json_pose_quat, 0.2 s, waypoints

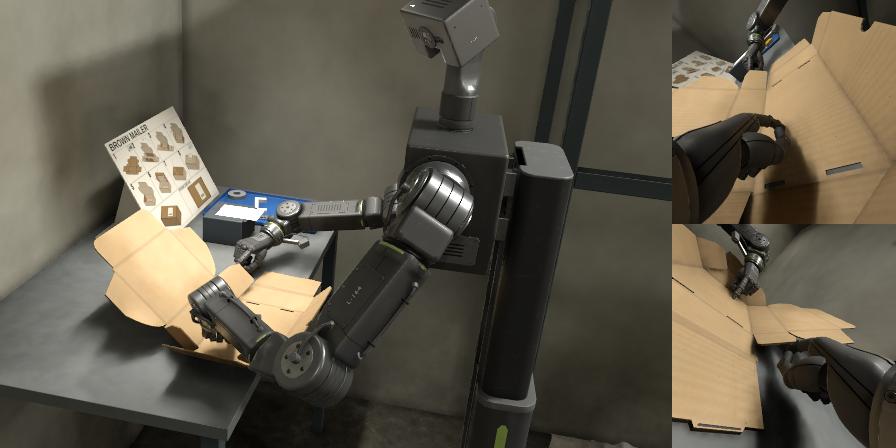R 504 -266 867, 27 42 -87, 44 75 50, 0, tips 28 65 79, 23 91 102, 4 34 54, -8 31 50, -19 32 45. L 449 64 868, -2 -2 -100, -24 97 -2, 0, tips 27 -66 79, 25 -93 102, 4 -33 54, -8 -31 50, -18 -32 46. Base. Camera 82 1271 1699, 12 -91 -39, -98 -16 7
{"right": {"position": [0.504, -0.266, 0.867], "rotation": [0.079, 0.257, 0.931, 0.247], "gripper": 0.000, "thumb": [0.028, 0.065, 0.079], "index": [0.023, 0.091, 0.102], "middle": [0.004, 0.034, 0.054], "ring": [-0.008, 0.031, 0.050], "little": [-0.019, 0.032, 0.045]}, "left": {"position": [0.449, 0.064, 0.868], "rotation": [0.010, 0.120, -0.993, 0.010], "gripper": 0.000, "thumb": [0.027, -0.066, 0.079], "index": [0.025, -0.093, 0.102], "middle": [0.004, -0.033, 0.054], "ring": [-0.008, -0.031, 0.050], "little": [-0.018, -0.032, 0.046]}, "base": [0.000, 0.000, 0.000]}

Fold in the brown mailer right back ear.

{"right": {"position": [0.485, -0.242, 0.887], "rotation": [0.066, 0.243, 0.934, 0.253], "thumb": [0.028, 0.066, 0.079], "index": [0.024, 0.092, 0.101], "ring": [-0.009, 0.032, 0.050], "little": [-0.018, 0.032, 0.045]}, "left": {"position": [0.448, 0.065, 0.861], "rotation": [0.011, 0.120, -0.993, -0.005], "index": [0.023, -0.087, 0.105]}}
